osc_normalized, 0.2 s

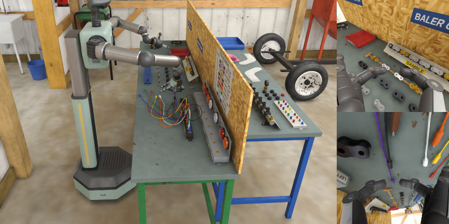R 596 -59 67, -5 46 -89, -99 6 9, 26, tips 0 -23 129, 23 103 129, 0 21 131, -23 100 131. L 562 517 226, 73 50 -47, 57 -82 1, 25, tips 0 23 129, 23 -102 129, 0 -20 131, -23 -103 129. Base. Camera 429 -2123 1057, 5 87 -49, 100 -5 0

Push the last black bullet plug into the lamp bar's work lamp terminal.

[-0.012, 0.006, -0.110, 0.011, -0.002, -0.027, 0.59, 0.000, 0.000, 0.000, 0.000, 0.000, 0.000, 0.000, 0.000, 0.000, 0.000, 0.000, 0.000, 0.000, 0.000, 0.000, 0.000, 0.000, 0.000, 0.60, 0.000, 0.000, 0.000, 0.000, 0.000, 0.000, 0.000, 0.000, 0.000, 0.000, 0.000, 0.000, 0.000, 0.000, 0.000]
